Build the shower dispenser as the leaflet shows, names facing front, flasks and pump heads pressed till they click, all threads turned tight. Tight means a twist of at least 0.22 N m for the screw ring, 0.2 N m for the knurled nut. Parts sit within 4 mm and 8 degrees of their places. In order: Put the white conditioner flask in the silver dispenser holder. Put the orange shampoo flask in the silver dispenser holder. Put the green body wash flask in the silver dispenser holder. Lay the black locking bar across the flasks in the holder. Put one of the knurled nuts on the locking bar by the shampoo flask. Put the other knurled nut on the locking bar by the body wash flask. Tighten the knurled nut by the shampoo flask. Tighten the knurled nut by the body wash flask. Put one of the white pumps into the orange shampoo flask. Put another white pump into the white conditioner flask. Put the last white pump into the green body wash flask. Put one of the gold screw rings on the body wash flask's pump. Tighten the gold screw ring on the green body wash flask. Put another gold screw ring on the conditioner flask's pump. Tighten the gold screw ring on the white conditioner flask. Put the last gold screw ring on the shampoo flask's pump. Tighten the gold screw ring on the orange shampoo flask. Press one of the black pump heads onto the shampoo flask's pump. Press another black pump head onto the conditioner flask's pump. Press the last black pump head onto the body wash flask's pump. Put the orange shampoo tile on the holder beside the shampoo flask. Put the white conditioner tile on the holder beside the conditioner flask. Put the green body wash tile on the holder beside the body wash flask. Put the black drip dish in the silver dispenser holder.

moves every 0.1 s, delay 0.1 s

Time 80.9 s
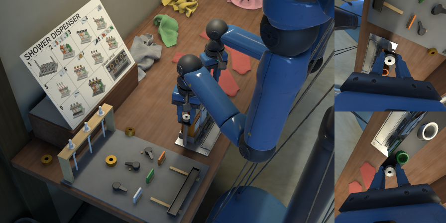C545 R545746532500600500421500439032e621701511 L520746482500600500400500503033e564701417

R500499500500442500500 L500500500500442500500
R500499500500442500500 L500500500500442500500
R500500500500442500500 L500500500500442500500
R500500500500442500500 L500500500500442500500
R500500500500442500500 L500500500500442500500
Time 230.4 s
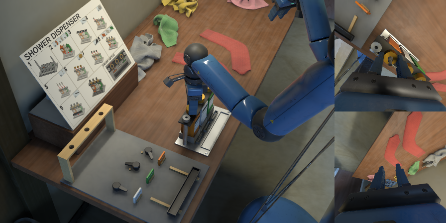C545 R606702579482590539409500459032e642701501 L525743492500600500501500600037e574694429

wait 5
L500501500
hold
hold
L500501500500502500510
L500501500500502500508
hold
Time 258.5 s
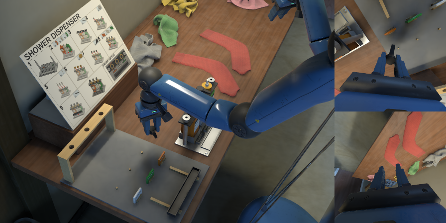C545 R606702579483590539409500459032e642701501 L493745474499600501411500454027e559689428

L529462528499489499500
L533466532500488500500
L535471534500487500500
L536475536500487499500
L537479537502488500500
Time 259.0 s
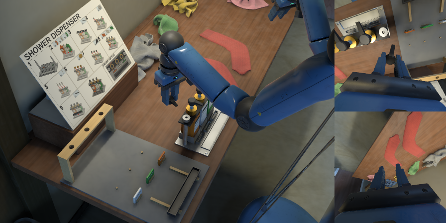C545 R606702579483590539409500459032e642701501 L510726491499600500424500435027e564688437

L537481538504488502500
L538482538505487502500
L538484538504487501500
L537493536500487499500
L535504532497487496500
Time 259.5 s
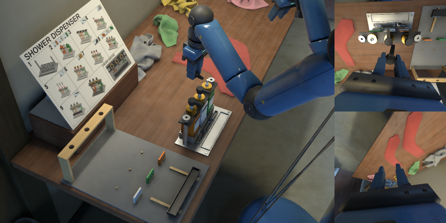C545 R606702579483590539409500459032e642701501 L530717513496600505442502418027e571686447

L526516523497489496500
L515524514498493498500
L506523506499496499500
L502517501500498500500
L501509499
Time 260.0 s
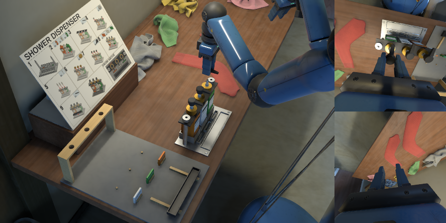C545 R606702579483590539409500459032e642701501 L540726522500600500456500410027e573684451

hold
hold
hold
hold
hold
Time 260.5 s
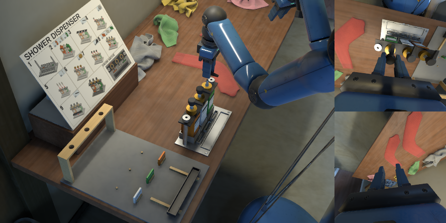C545 R606702579482590539409500459032e642701501 L540728522500600500456500410027e573684450

hold
L500505500
L501511500
L501513500
L500510500
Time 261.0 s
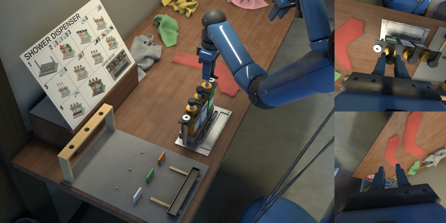C545 R606702579483590539409500459032e642701501 L541732522500600500456500410027e573684450

L500505500
hold
hold
hold
L500508500
L500514500
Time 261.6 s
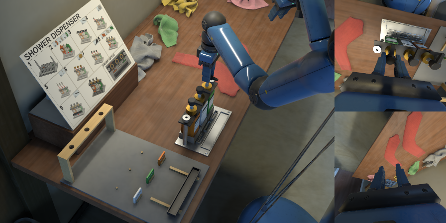C545 R606702579482590539409500459032e642701501 L541732522500600500456500410027e573684450

L500519500
L499520500
L499518501
hold
hold
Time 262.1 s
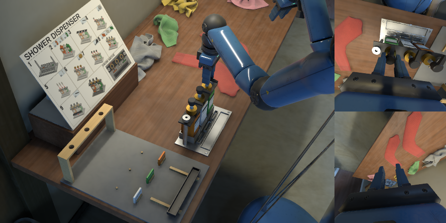C545 R607702578482590540409500459032e642701500 L541735522499600501456500410027e573684450

hold
L500513500
L500509501
L500505501
L500501501500500499510
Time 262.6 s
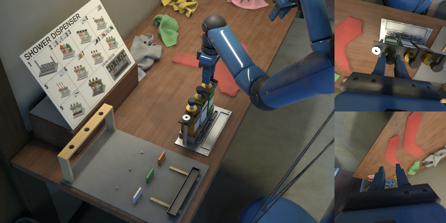C545 R607702579482590539409500459032e642701501 L541735522500600500456500410027e573685450

hold
hold
L500500500
hold
hold
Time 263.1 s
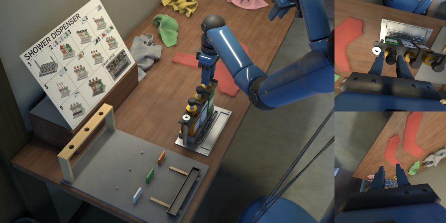C545 R606702579483590539409500459032e642701501 L541735522500600500456500410037e573685450

hold
hold
hold
L500486500
L499472498500500501522
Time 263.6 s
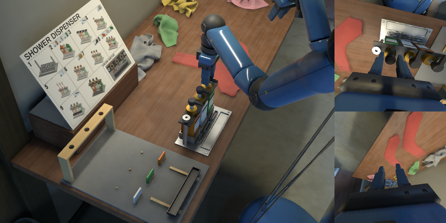C545 R606702579483590539409500459032e642701501 L540732522500600500456501410037e573685450

L492464487502500504500
L485464473503500507500
L478477459504500509500
L473492450505500510500
L471501446505500511500
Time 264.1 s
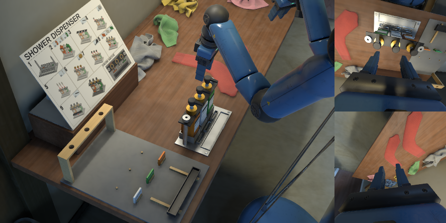C545 R606702579482590539409500459032e642701501 L532718506487599507456501410059e575692437

L471505446505500511500
L472509448505500511500
L473514450505500511500
L473520451505500511500
L475526453505500511500
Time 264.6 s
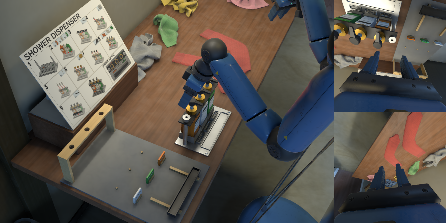C545 R606702579482590539409500459032e642701501 L516725477467593517455501411059e586700412

L478534459504499510500
L480542464504499510500
L484548472504500509500
L489551480503500507500
L493548488502500505500
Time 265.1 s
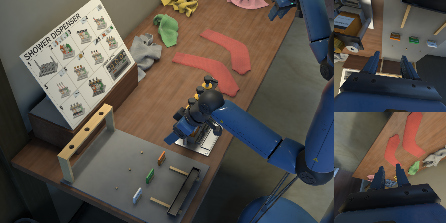C545 R606702579482590539409500459032e642701501 L507748459452584524456500410059e600701399

L497543493502500504500
L499533497
L500524498
L500513499500500501500
L500504500
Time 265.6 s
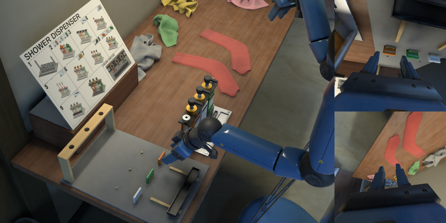C545 R606702579483590539409500459032e642701501 L506764457449582525455500410059e601701398

hold
hold
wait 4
L495507503
L491514507501499500500
L489516508
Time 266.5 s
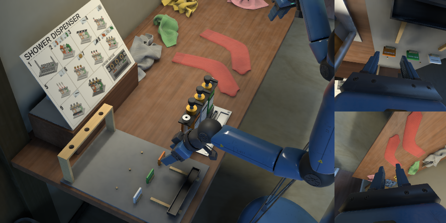C545 R606702579482590539409500459032e642701501 L504766458448582525456500410059e599701400

L490515506
L491512504
L494509503
hold
L500501500
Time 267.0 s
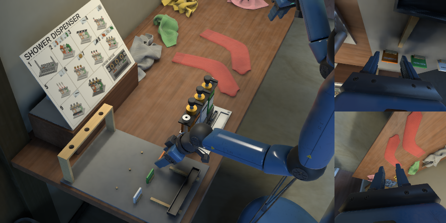C545 R606702579483590539409500459032e642701501 L500773461448582526456500410059e594701403

L500500500500500500460
L500500500500500499460
L500500500500500499460
L500499500500500500500
L500499500500500500460
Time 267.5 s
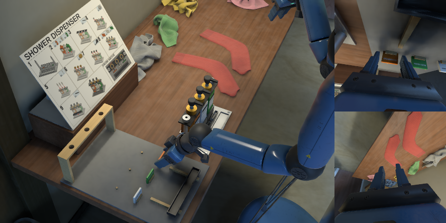C545 R606702579483590539409500459032e642701501 L500773461449582526456501410045e593701403

L500500500500500500490
L500500500500500500490
L500500500500500500490
L500499500
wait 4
L500490500
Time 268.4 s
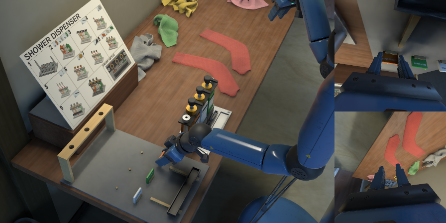C545 R606702579483590539409500459032e642701501 L500773461449582526456501410043e593701403

L503479500
L519476502
L536479505
L546484508
L551489512
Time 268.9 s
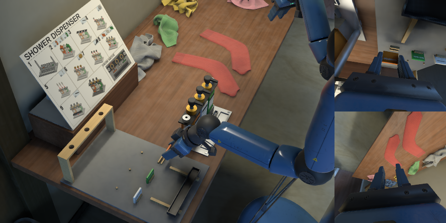C545 R606702579483590539409500459032e642701501 L510763462449582525456501410043e602701396

L550492519
L546493527500501500500
L535495537
L522498542
L511507537
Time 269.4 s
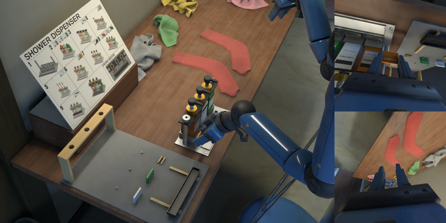C545 R606702579483590539409500459032e642701501 L534758477448582526456500410043e600701393

L504515527
L501516515
L500514505
L500508501
hold
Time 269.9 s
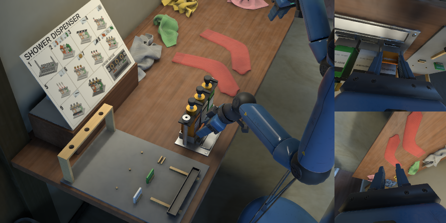C545 R606702579483590539409500459032e642701501 L535766487449582526456500410043e596701400

hold
hold
hold
L501505499
L501511498
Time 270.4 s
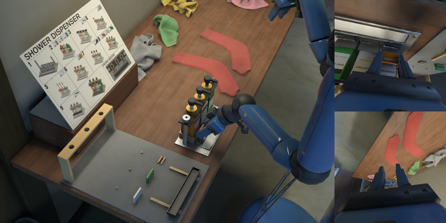C545 R606702579483590539409500459032e642701501 L535766487449582526456501410043e596701400

L501512499
L500510500
L500510500
L500509500
hold
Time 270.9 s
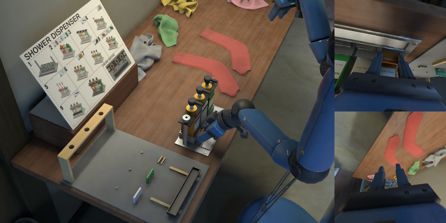C545 R606702579483590539409500459032e642701501 L535772487449582526456500410043e595701401

hold
hold
L500500499499500500510
L500500500499500500509
L500500500
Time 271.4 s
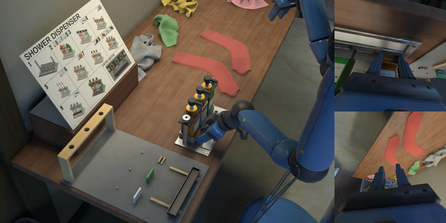C545 R606702579482590539409500459032e642701501 L535773487449582525456500410043e595701402

hold
hold
hold
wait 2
L507489497
L512477492500500500506
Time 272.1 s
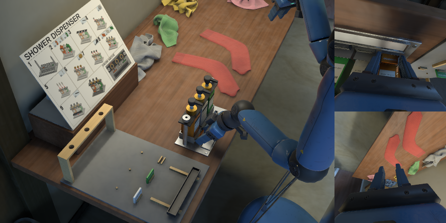C545 R606702579483590539409500459032e642701501 L537771486449582525456500410052e596701400

L510467485
L502463477
L485475466
L468491457
L460501454
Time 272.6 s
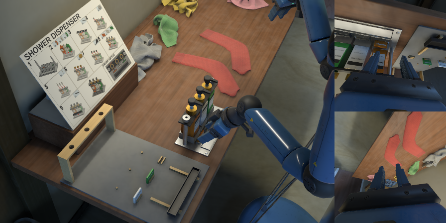C545 R606702579482590539409500459032e642701501 L533757471449582525455500410058e604700388

L458505454
L458506454
L459506454500499501500
L458505454
L458506454
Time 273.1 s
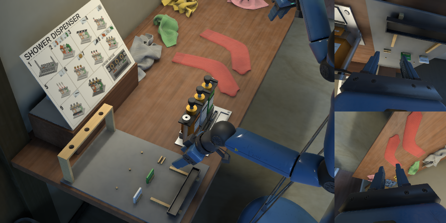C545 R606702579482590539409500459032e642701501 L510760445449582526456500410058e610700394

L458506454
L460506455
L465505461
L471504468
L479502477
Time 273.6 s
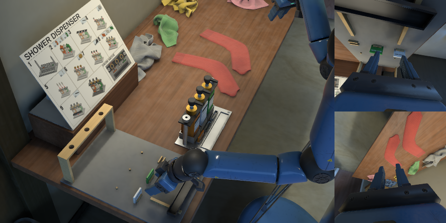C545 R606702579482590539409500459032e642701501 L490763423449582526456500410058e599701402

L487501485
L494500492
hold
L499500500
hold
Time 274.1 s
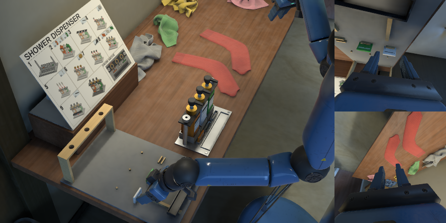C545 R606702579482590539409500459032e642701501 L487763419449582525456500410058e596701402

L500500500
hold
hold
L495507503
L491514506501500500500
L489516507
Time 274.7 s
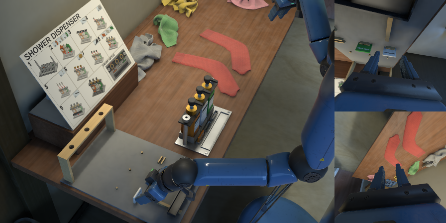C545 R606702579482590539409500459032e642701501 L485767420448582525456500410058e593701402

L490516506
L491513505
L494509503
L498504501
L500501500
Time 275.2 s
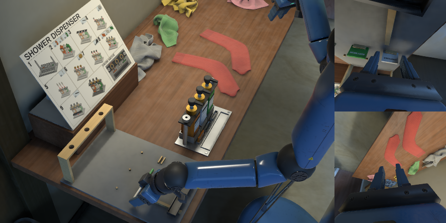C545 R606702579483590539409500459032e642701501 L481773422449582526456500410058e587701403

hold
L500499500500500500460
L500499500500500500460
L500500500500500500460
hold
hold
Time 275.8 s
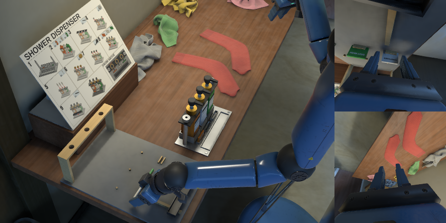C545 R606702579483590539409500459032e642701501 L481773422449582526456500410058e587701403

L500500500500500500460
L500500500500500500490
L500500500500500500490
L500500500500500500490
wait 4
L501488500
L505476501
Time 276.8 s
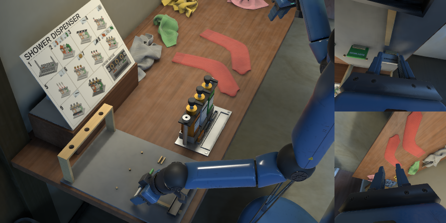C545 R606702579483590539409500459032e642701501 L481771422448582526456501410043e588701403

L523477507
L543483514
L554488517
L557492519
L557495522
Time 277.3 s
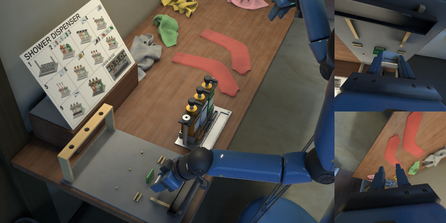C545 R606702579483590539409500459032e642701501 L503762430448582525456500410043e611700399

L555496525
L551496528
L548496532
L543497537500501500500
L538497541
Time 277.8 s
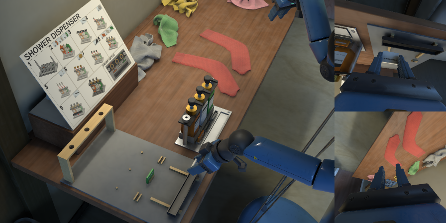C545 R606702579482590539409500459032e642701501 L531759447448582525456500410043e620695380

L533498546
L527498552
L520498558
L514499561
L508500561
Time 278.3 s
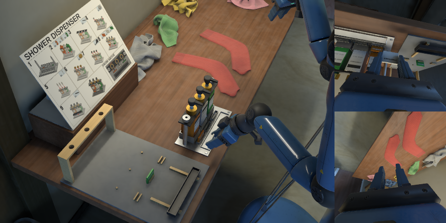C545 R606702579483590539409500459032e642701501 L544758476448582525456500410043e601700386

L502500560
L499504552
L498511540
L498515525
L499515512
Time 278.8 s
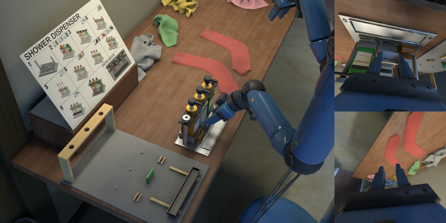C545 R606702579483590539409500459032e642701501 L543763501448582525456500410043e593701410

L500511503
hold
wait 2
L500500500
hold
hold
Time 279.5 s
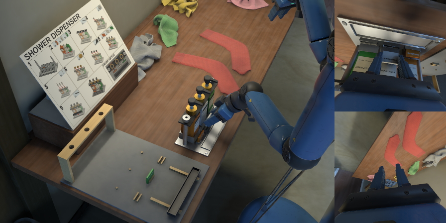C545 R606702579483590539409500459032e642701501 L543766502448582525456500410043e593701411

L500505500
L500511501
L500512501
L500511500
L500510500
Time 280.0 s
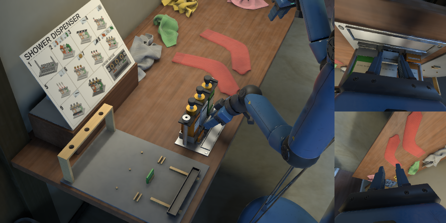C545 R606702579483590539409500459032e642701501 L543771502448582525456500410043e592700413

L500508500
L500504500
hold
hold
L500500500500500500510
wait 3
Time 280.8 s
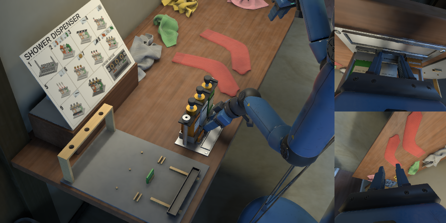C545 R606702579482590539409500459032e642701501 L543773502448582526456500410043e592700413

hold
hold
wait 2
L506490496
L512480491500500500505
L512477481
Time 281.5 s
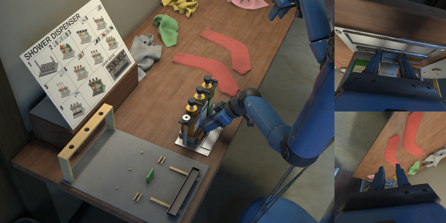C545 R606702579483590539409500459032e642701501 L545770501448582526456500410053e593701410

L507479469500500499500
L495487457499500498500
L482496449499500498500
L473500448499500498500
L469501450498500498500
